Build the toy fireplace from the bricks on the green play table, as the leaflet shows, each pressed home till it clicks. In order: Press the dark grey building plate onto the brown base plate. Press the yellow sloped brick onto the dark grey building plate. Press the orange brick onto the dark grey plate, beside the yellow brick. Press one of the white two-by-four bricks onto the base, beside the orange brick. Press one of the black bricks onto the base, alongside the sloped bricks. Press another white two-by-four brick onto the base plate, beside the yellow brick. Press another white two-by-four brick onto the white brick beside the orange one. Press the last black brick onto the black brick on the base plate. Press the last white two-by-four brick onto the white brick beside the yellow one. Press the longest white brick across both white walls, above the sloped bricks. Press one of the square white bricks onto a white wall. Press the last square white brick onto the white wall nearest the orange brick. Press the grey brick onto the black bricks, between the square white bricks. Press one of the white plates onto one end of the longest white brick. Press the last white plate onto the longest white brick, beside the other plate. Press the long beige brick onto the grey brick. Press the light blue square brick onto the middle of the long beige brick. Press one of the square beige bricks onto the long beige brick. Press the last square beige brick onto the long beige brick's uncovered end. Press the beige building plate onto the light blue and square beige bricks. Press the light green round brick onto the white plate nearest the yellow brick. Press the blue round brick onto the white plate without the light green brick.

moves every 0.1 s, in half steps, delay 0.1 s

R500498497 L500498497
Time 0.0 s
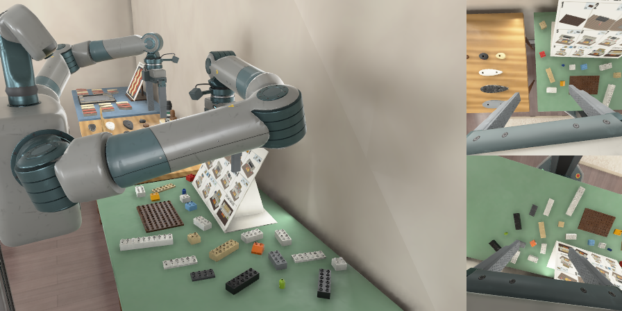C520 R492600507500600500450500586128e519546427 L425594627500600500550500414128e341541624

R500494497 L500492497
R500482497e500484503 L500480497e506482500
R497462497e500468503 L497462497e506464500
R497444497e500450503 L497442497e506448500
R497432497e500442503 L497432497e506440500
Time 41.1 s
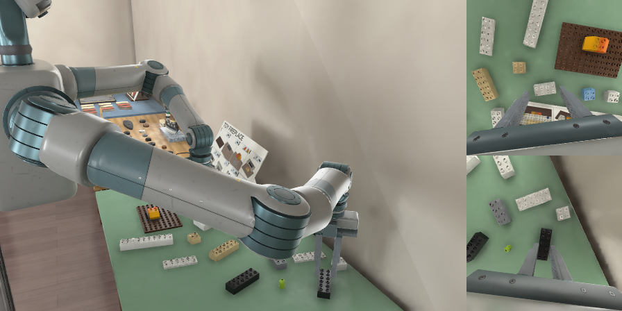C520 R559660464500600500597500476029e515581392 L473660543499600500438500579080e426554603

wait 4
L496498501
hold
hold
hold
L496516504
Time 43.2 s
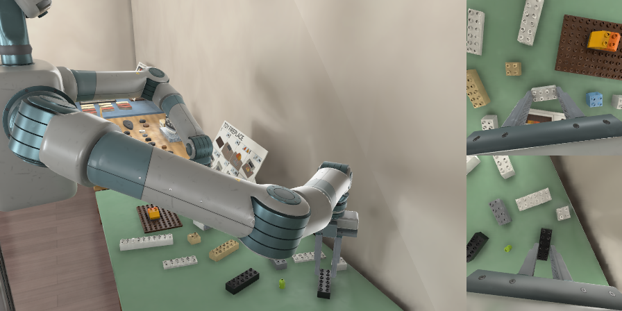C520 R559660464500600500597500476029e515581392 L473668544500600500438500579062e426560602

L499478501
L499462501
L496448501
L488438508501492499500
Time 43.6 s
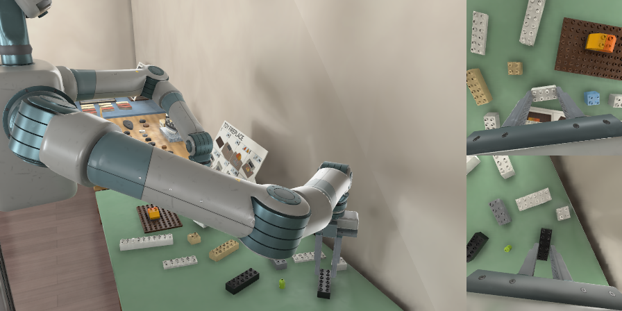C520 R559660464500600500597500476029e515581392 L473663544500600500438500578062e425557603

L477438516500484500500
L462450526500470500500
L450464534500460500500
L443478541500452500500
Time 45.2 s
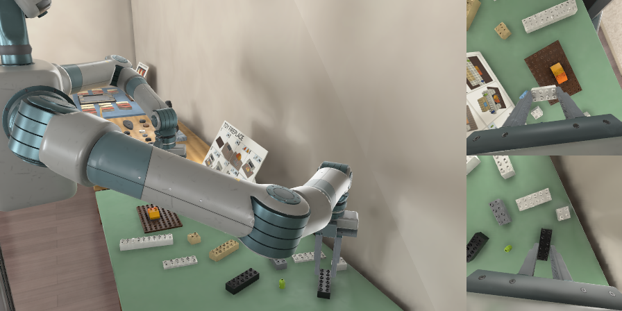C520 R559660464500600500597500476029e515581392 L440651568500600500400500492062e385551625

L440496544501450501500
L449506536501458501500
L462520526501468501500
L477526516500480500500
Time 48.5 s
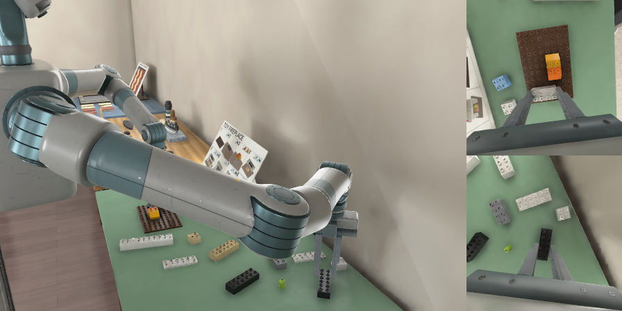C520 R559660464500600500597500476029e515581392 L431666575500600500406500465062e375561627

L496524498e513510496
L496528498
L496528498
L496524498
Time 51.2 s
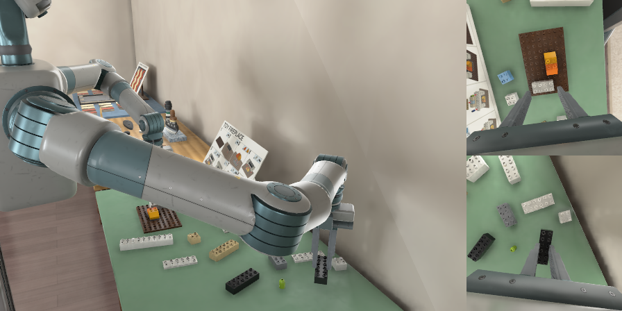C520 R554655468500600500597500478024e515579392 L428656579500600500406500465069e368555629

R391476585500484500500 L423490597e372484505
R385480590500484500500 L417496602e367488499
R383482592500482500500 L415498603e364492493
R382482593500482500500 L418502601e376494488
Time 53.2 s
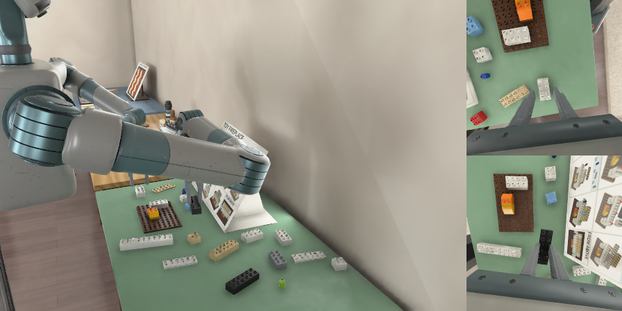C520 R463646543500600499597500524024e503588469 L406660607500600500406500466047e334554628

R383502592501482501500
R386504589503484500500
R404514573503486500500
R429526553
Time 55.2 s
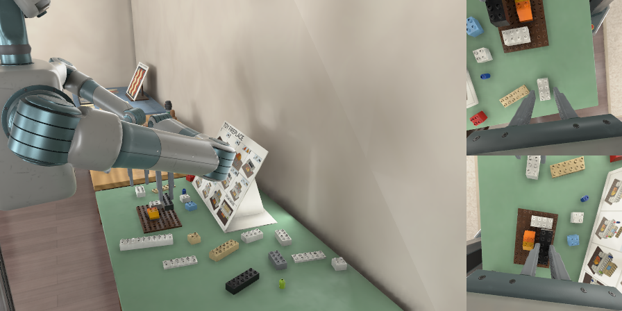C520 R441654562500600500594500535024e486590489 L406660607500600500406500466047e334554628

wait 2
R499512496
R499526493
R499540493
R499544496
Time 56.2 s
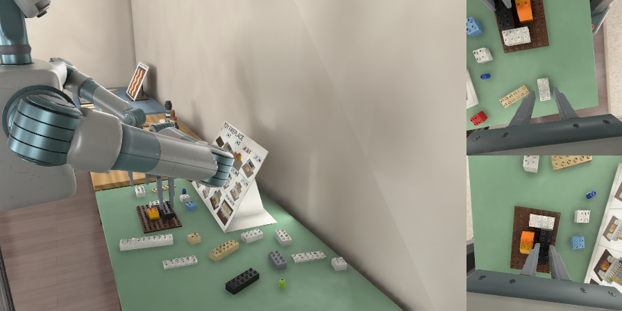C520 R441663561500600500594500535024e484595488 L407660607500600500406500466047e334554628

R496500498
R496498493
R502498493
R504498496
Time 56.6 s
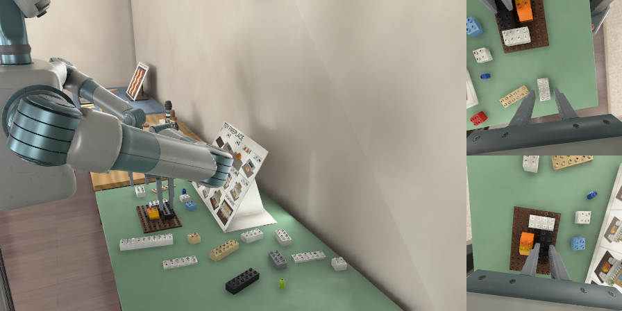C520 R440663561500600500594500535024e484595488 L406660607500600500406500466047e334554628

R504498502
R498502504
R496512501
R496522496
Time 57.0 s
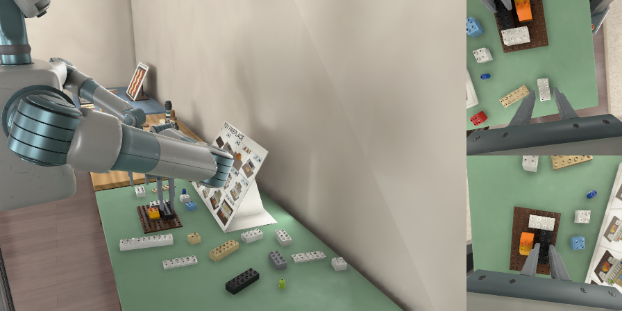C520 R441663562500600500594500535024e484595489 L407660607500600500406500466047e334554628

R497532494
R497540494
R497540494
R497538494
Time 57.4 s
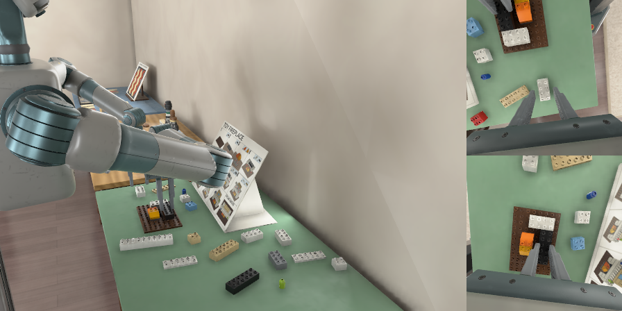C520 R441664562501600501594499535025e484595488 L406660607500600500406500466047e335553628

hold
hold
R497516494
R497500494
R497496494
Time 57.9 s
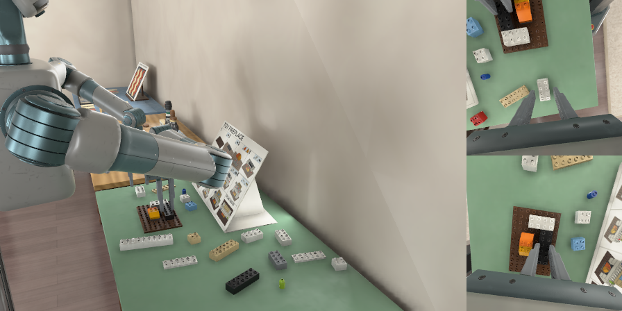C520 R441664562500600501594499535024e484595488 L406661607500600500406500466047e335554628

R497496494499500501513
hold
hold
hold
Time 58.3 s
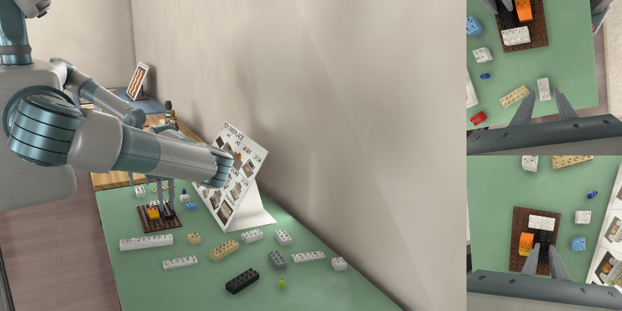C520 R440664561500600500594500535024e484595488 L406660607500600500406500466047e334554628

R500496497500500500500
hold
R500496497
R500486497
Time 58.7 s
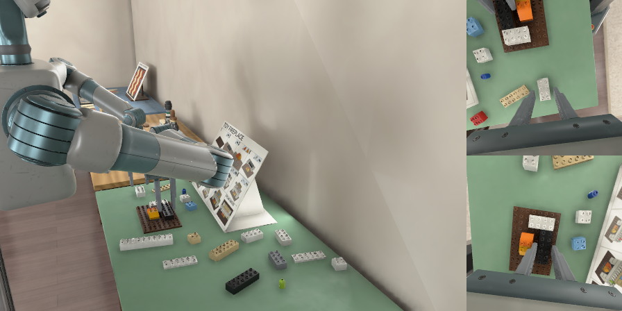C520 R440664561500600500594500535037e484595488 L406660607500600500406500466047e334554628

R500474497
R499470499
R502472496
R515466487500492500500
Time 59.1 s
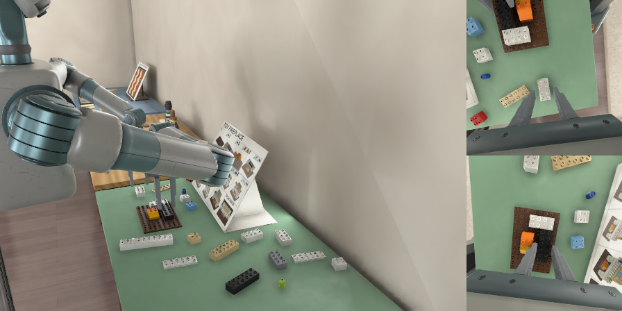C520 R440661561500600500594500535037e485593489 L406660607500600500406500466047e334554628

R534458472500484500500
R561456451500472500500e555476456
R583462433500462500540
R597466423500454500540
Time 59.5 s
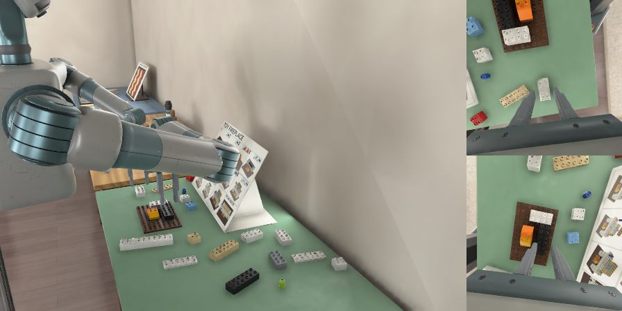C520 R446655557500600500590500544037e493589482 L406660607500600500406500466047e334554628

R603470418500452500537
R605470416500450500500
R605470416497450500500
R606470415499450499500
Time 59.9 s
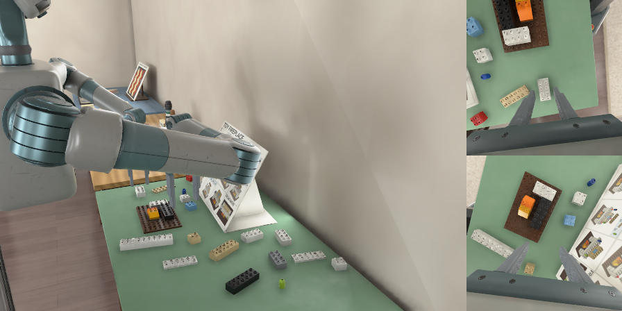C520 R463650544500600501575499566080e505584467 L407660607500600500406500466047e334554628

R606470415497450500500
R606470415500450500500
R605470416499450501500
R608474416500450500500
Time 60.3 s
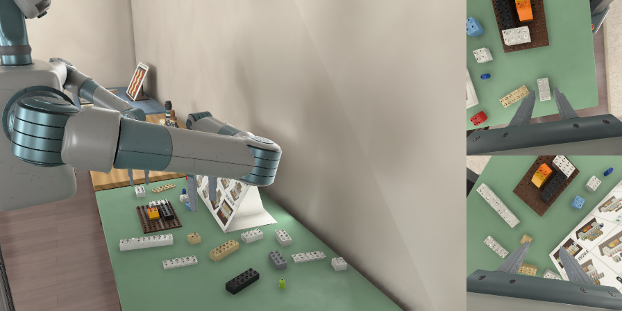C520 R480646531500600500554499584080e514577450 L407660607500600500406500466047e334554628

R608480419500452500500
R610496422500452500500
R613512428500450500500
R619526441499450499500
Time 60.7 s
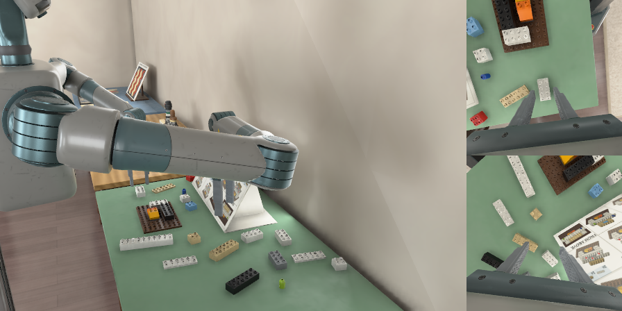C520 R497643519500600501529499596080e519573434 L406660607500600500406500466047e334554627

R624532461499450499500
R627534485499450499500
R628536508500450500500
R629536526501450499500
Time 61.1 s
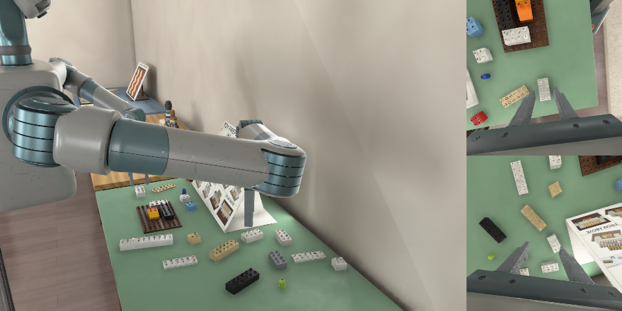C520 R516648513499600500502500600080e520572429 L407660607500600500406500466047e334554627

R623538537501452499500
R599542535500460497500
R569544526500470497500
R540540515
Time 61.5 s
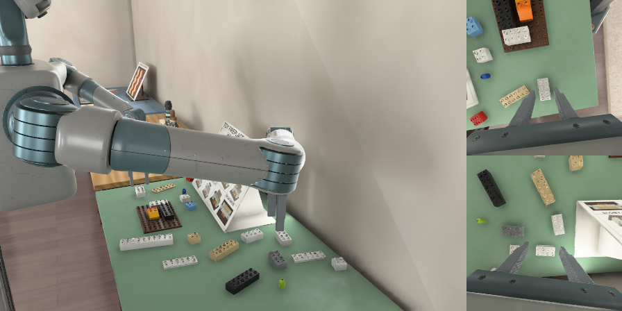C520 R535655518499600500477500597080e519574436 L407660607500600500406500466047e334554627

R519532507
R507520502
hold
hold
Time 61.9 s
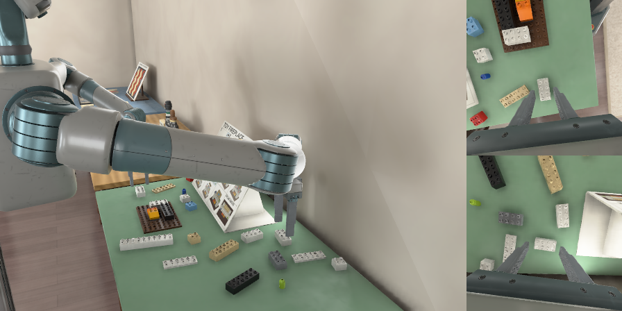C520 R539660520500600500472500596080e518576439 L407660607500600500406500466047e334554627

hold
hold
R497518500
R499534501
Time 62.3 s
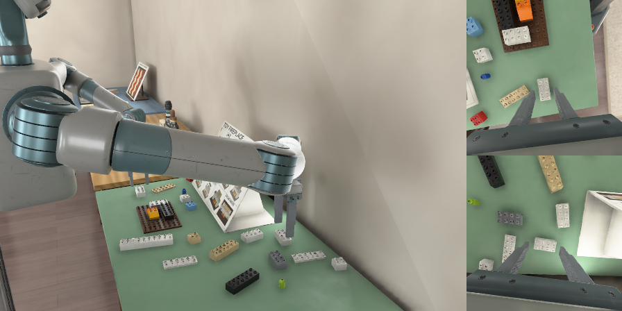C520 R539661520500600500472500596080e518577439 L406660607500600500406500466047e334554627

R499544501
R500540500
R499526499
hold
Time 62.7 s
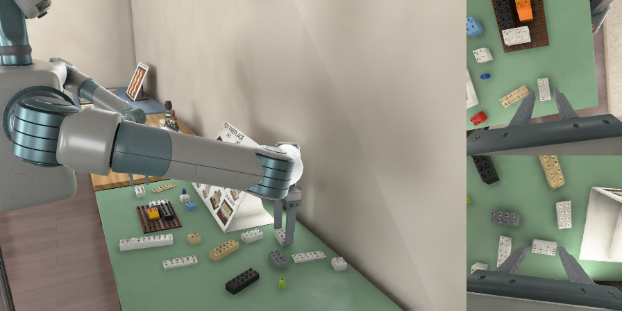C520 R538667520500600500472500596080e516580440 L407660607500600500406500466047e334554627

hold
R499500499501502499460
R499500499501502499460
R500498497500500500460
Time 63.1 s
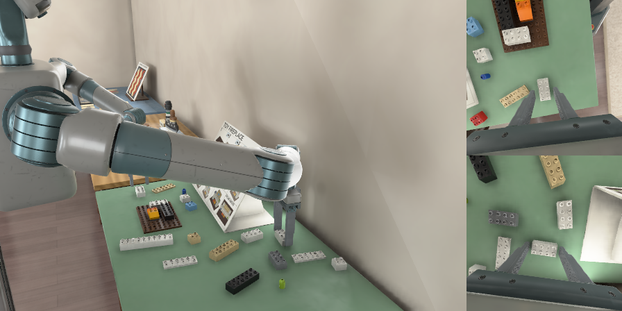C520 R538668520500600500473500596063e516580440 L406660607500600500406500466047e334554627

R499498496500500500490
R500496497500500500490
R499488499500500500490
R499478499
R499460499
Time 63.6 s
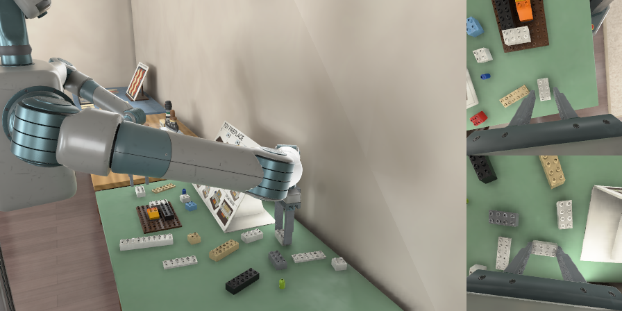C520 R538667520500600500473500596062e516580440 L407660607500600500406500466047e334554627

R497446497
R486434494501506501500
R468424491501514501500
R441416488500526500500
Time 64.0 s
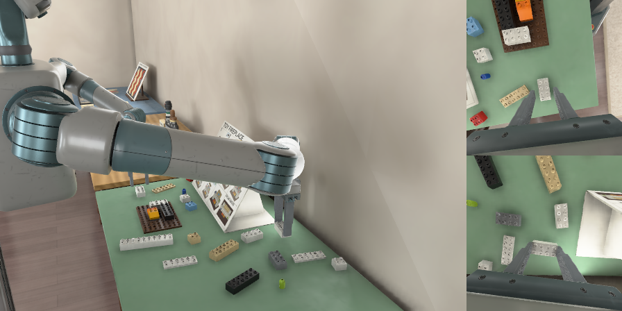C520 R537658520500600500476500597062e518575437 L407660607500600500406500466047e334554627

R414410486500536500500
R399408489499542501500
R388408496500546503500
R384414503500548503500
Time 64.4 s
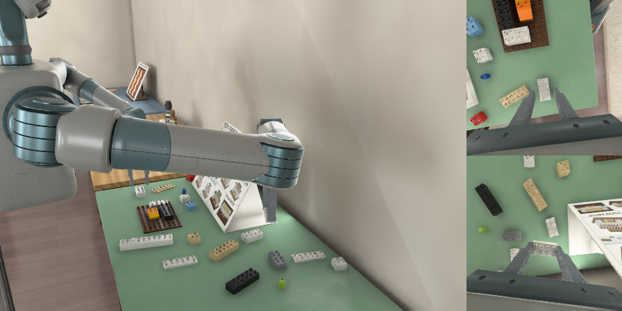C520 R522644519501600501496499600062e520569434 L406660607500600500406500466047e334554627

R382426510499550501500
R382450515499550501500
R381474521499550501500
R381500524500550503500
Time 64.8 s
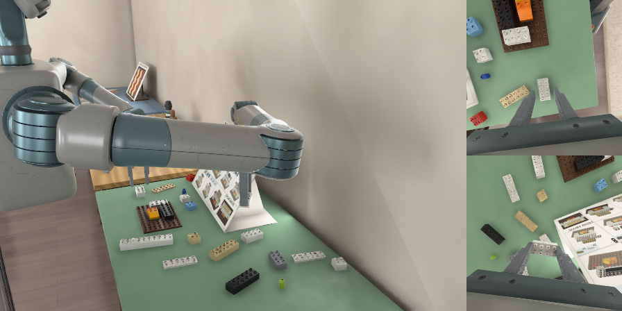C520 R504634522501600500523500597062e520567438 L406660607500600500406500466047e334554627

R381516526501550501500
R381524526501550501500
R381528526500550500500
R381530526500550500500
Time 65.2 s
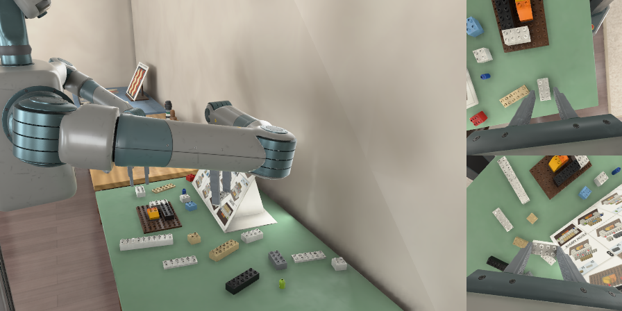C520 R485638526500600500549500587062e517571447 L407660607500600500406500466047e334554628

R382528528501550501500
R384528529501552501500
R385528531501552501500
R386528538500550500500
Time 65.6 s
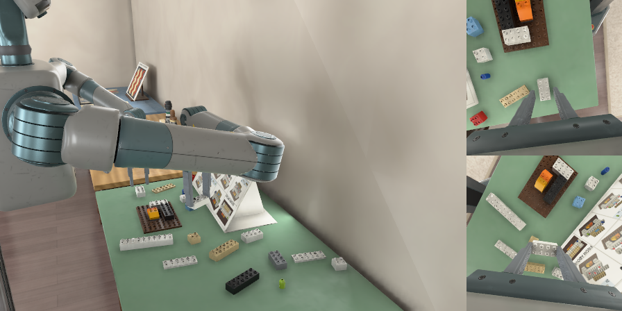C520 R467643531500600500571500570062e511578459 L406660607500600500406500466047e334554628

R387530542500550500500
R391530552500550500500
R399532556501550501500
R418536550503540500500
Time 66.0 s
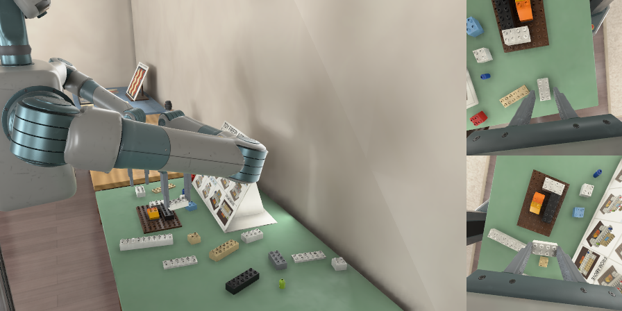C520 R450648540500600499588500548062e502585473 L406660607500600500406500466047e334554628

R441540539503530500500
R465538524503518500500
R482532510
R494524503
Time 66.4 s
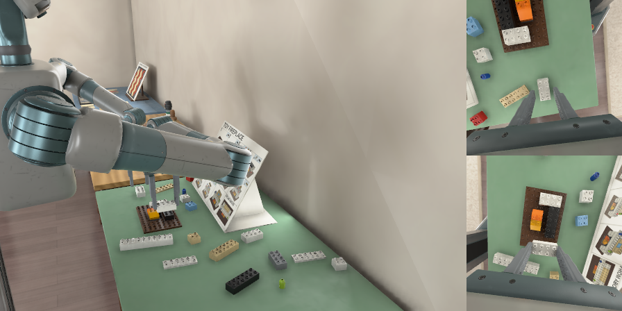C520 R443654545500600500593500536062e496590478 L406660607500600500406500466047e334554628

R497520497
R497512497500500500500
R499508499
hold
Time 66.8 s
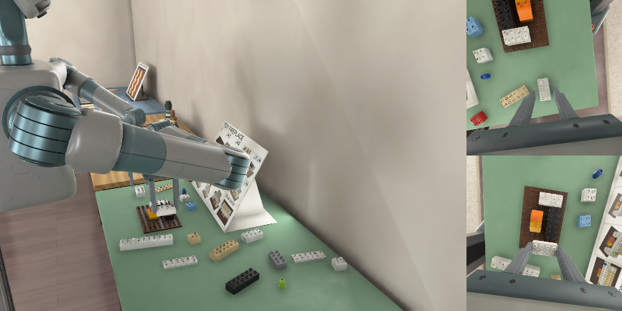C520 R442657545500600500594500535062e495592478 L407660607500600500406500466047e334554628

hold
hold
hold
R499512496
R497528494
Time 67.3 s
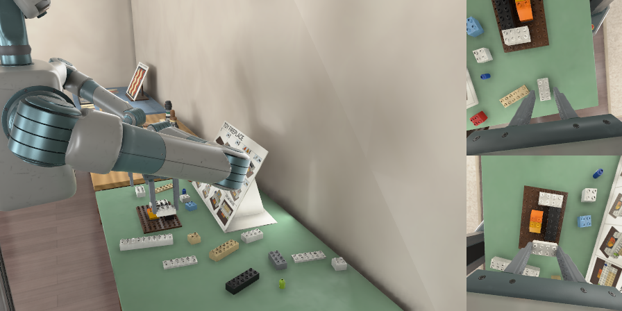C520 R442657545500600500594500535062e495592478 L406660607500600500406500466047e334554628

R497540494
R499544496
R500536497
R499526499
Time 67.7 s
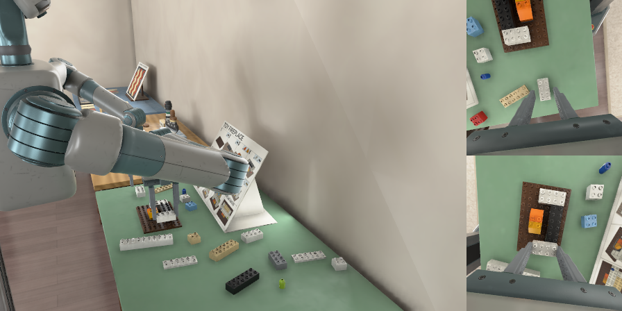C520 R442664545500600500594500535062e494595477 L406660607500600500406500466047e334554628

R499514501
R497506503
R496500498
R496500496
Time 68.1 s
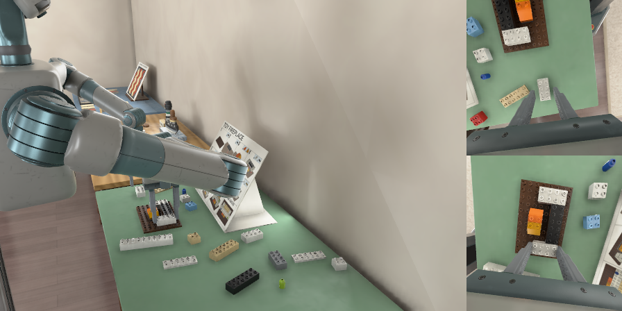C520 R442666545500600500594500535062e493596477 L406660607500600500406500466047e334554628

R500500494
R504500496
R504500499
R500502503
